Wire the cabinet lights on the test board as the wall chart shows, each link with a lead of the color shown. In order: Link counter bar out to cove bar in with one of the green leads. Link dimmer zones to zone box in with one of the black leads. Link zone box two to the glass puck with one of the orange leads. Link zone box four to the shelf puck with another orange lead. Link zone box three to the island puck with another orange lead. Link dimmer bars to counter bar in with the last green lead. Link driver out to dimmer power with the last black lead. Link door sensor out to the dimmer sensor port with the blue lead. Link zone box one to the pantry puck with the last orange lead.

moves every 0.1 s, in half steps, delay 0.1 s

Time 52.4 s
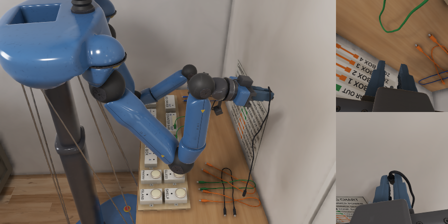C537 R579621431595526520521499402010e511685423 L547722560536593513449508585025e456705548

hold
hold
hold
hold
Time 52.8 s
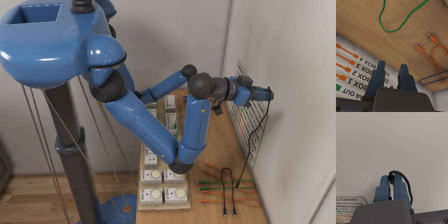C537 R579621431595526520521499402010e511685423 L547722560536593513449508585025e456705548

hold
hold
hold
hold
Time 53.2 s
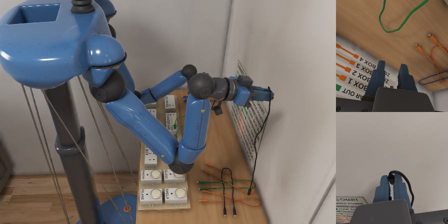C537 R579621431595526520521499402010e511685423 L547722560536593513449508585025e456705548

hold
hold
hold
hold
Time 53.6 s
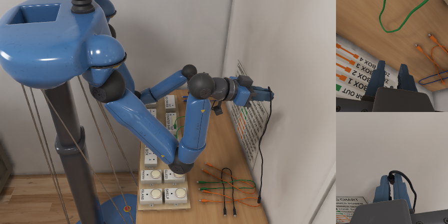C537 R579621431595526520521499402010e511685423 L547722560536593513449508585025e456705548

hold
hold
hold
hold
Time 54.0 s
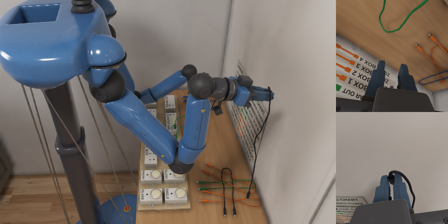C537 R579621431595526520521499402010e511685423 L547722560536593513449508585025e456705548

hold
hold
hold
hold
